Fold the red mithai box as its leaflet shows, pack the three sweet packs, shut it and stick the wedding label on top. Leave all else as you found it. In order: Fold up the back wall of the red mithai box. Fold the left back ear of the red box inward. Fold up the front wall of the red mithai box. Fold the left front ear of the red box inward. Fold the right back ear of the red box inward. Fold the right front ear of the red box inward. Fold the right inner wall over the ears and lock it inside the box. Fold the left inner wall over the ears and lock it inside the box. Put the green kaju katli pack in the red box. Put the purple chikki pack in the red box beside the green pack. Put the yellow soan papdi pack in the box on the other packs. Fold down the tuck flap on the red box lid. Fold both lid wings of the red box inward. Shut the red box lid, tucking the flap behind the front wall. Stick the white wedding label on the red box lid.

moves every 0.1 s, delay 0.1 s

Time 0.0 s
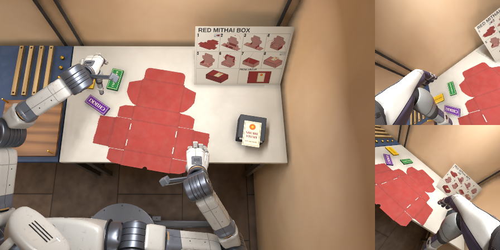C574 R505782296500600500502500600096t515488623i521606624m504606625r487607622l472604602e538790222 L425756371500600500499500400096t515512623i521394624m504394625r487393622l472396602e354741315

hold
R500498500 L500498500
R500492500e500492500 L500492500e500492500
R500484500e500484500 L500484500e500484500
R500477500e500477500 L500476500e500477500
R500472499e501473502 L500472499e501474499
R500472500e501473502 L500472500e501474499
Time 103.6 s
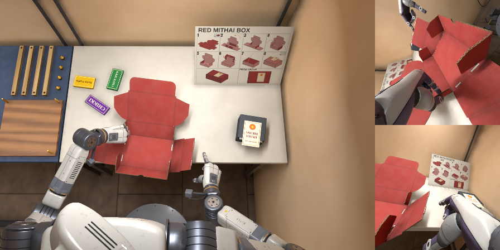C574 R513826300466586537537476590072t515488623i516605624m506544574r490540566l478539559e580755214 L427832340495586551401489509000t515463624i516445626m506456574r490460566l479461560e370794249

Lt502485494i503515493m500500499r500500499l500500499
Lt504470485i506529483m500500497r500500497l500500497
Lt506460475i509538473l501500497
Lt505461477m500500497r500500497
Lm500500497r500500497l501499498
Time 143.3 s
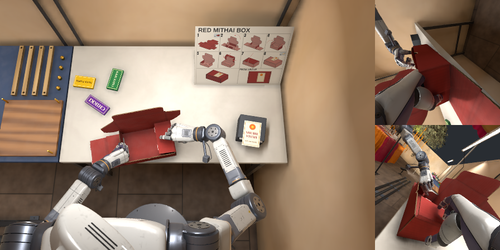C574 R481831332453588512412452503050t515502624i515590625m506544574r490540566l479539560e553782255 L427841328492554584400491496000t515459624i517448625m507455563r490457556l478458551e363793222

R495505501502495485500t500505500
R496506501502496485500t500510500i500490500m500500499r500500499l500500499
R496506501502496485500t501524498i502476498m500500497r500500497l500500497
R496506500502496484500t501529496i502471496
R496506500502496483500t501518497i502481497m500500497r500500497
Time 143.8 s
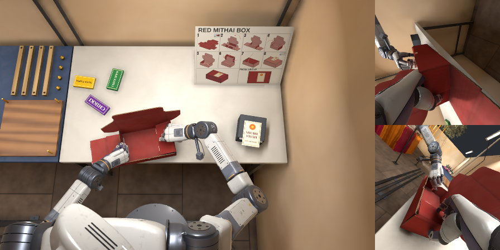C574 R480834332475596512403475495026t515518624i516573625m506544572r490540564l479539558e554779261 L427841328492554584400491496000t515459624i517448625m507455563r490457556l478458551e363793222

R495506499502497482500t500495500i499511501m500500502r500500502l500500502
R494506499501498482500t500491501i498518502r500500502l500500502
R494506498501498481500t500493501
R497506500502498482500t500498501i498507501r500500501l500500501
R499506500502499482500t500502500i500503500m500500501r500500501
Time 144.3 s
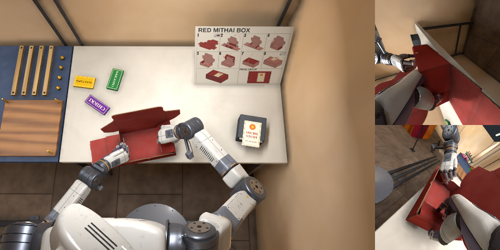C574 R479836331504599514401506490032t515516624i515581625m506544574r490540565l478539559e553776268 L427841328492554584400491496000t515459624i517448625m507455563r490457556l478458551e363793222

R501505501501500483500t500510499i501492500m500500499r500501500
R501504501501500484500i502490499m500500498r500500498l501500499
R502504501502500485500r500500498l501500498
R502503501502500485500t501506499i501493499m500500498r500500498
R502502501502500485500t500507499i500493499 Lt503461476
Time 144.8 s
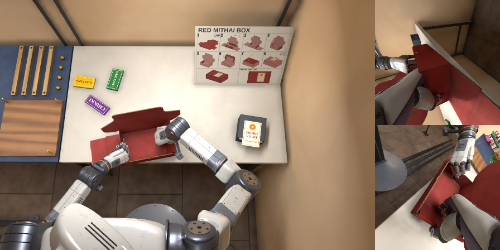C574 R481838331533593518407535491021t515524624i516576625m506544572r490540564l479539558e547776275 L427841328492554584400491496000t515459624i517448625m507455563r490457556l478458551e363793222

R502502502501500487500t500504500i500494500l500500499
R502501502501500491500t500504500i500493500
R503500501t500505499i501492499m500500499r500500499
R503499501t500506499i501491499
R504499501t500506499
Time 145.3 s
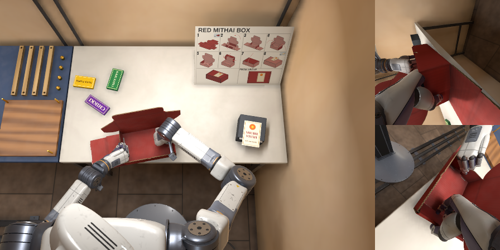C574 R483838332544588519412547491012t516530623i516571625m506544570r490540563l479539557e545775277 L427841328492554584400491496000t515459623i517448625m507455563r490457556l478458551e363793222

R504499502t500502500i500495499
R504499502t499502500i500494499
Rt500502500
hold
Ri500493499m500500501
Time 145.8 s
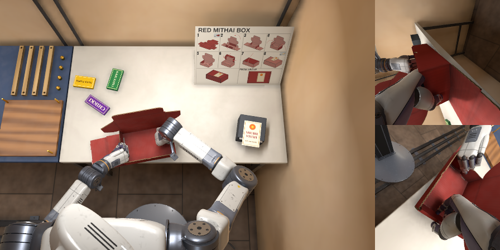C574 R484838332544588519412546491008t516534623i515570625m506544570r490540562l479539557e545775277 L427841328492554584400491496000t515459623i517448625m507455563r490457556l478458551e363793222

Rt500501500i501493499
hold
Rt500501500i501492499
hold
hold
Rt500501500
